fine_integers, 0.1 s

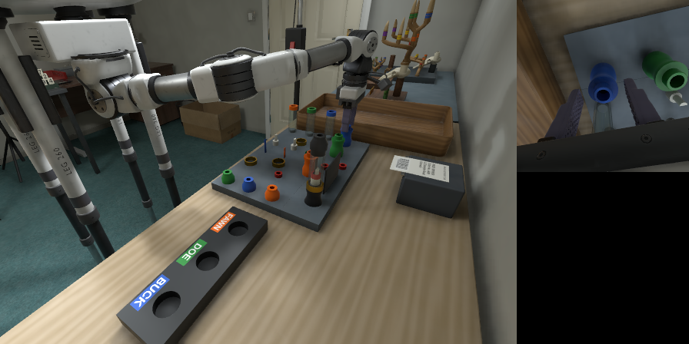R 755 422 92, 0 0 -100, 4 -100 0, 52. Camera 947 -325 387, -50 68 -54, 82 57 -4
75492,42188,9152,-31406,-563,34,5240

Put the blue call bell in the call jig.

75491,42189,7352,-31390,-562,33,5280
